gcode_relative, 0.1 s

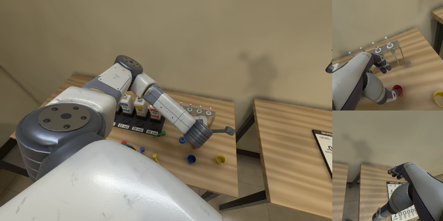R 624 -26 573, 0 0 -100, 100 0 0, 96, tips 15 -12 123, 21 106 124, 4 106 125, -13 107 122, -28 104 102. L 462 158 178, 18 -17 -97, -77 -64 -3, 49, tips 15 -15 124, 24 -79 125, 7 -79 126, -10 -40 66, -22 -39 59. Base. Head 44 52. Camera 104 52 774, 44 43 -79, 69 -72 0

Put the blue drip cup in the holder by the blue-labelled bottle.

T2 G91 G1 X-18.9 Y-4.1 Z-17.7 A-1.2 B-0.8 C0.5 S53.1
